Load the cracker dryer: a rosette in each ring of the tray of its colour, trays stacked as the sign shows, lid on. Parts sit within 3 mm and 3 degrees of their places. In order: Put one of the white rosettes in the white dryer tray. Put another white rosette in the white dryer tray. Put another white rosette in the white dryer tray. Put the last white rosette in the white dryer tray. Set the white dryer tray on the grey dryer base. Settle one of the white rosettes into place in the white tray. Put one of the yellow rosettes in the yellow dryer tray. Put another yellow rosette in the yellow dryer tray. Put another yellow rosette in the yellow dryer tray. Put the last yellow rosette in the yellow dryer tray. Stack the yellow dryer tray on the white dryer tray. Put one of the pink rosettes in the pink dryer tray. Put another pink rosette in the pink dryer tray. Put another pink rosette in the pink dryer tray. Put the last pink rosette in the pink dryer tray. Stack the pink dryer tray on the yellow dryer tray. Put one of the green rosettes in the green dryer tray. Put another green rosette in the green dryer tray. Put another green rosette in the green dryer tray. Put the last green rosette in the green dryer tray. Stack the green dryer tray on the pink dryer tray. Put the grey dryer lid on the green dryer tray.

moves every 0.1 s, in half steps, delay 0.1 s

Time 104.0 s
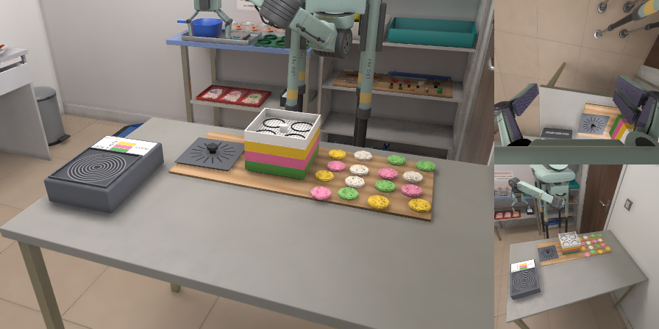C529 R464597656500600500598500481120e522563591

hold
B501498500
B503494500
B507489501
B511483501
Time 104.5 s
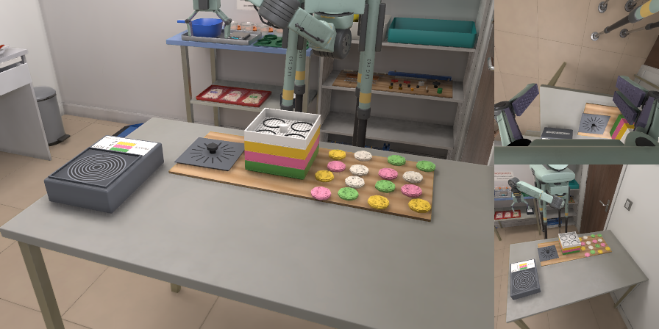C529 R462597655500600500598500481120e520563591

B514477501
B516472502
B519468502
B521464502
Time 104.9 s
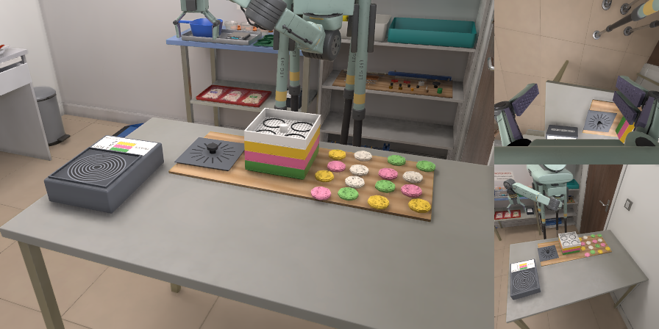C529 R450597650500600500598500482120e508563586

B523462502
B524460503
B525458503
B526456503
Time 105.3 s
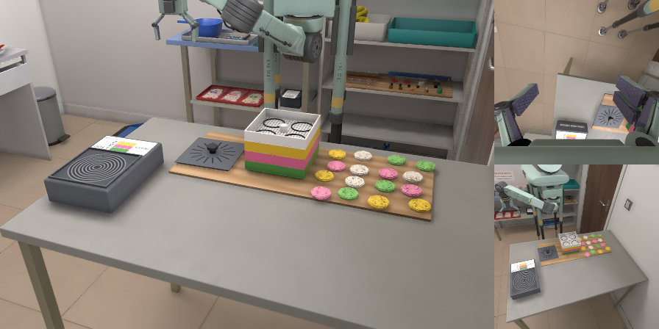C529 R434597643500600500598500483120e495563580

B526457503
B525459503
B524460502
B522462502
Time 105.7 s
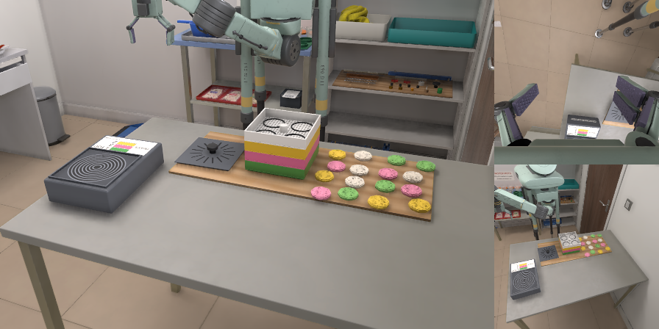C529 R413597633500600500599500483120e472563570

B520466502
B518470502
B515474502
B512479501
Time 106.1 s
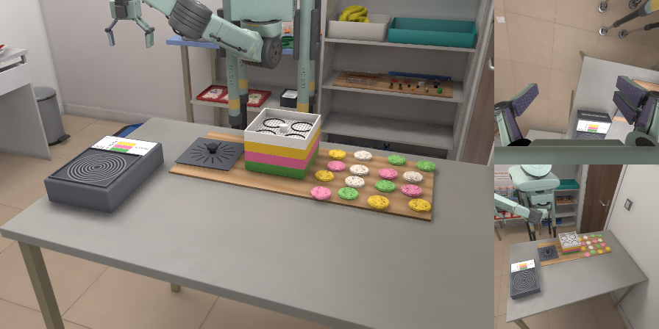C529 R399598627500600500599500484120e458563565

B509485501
B506491501
hold
hold
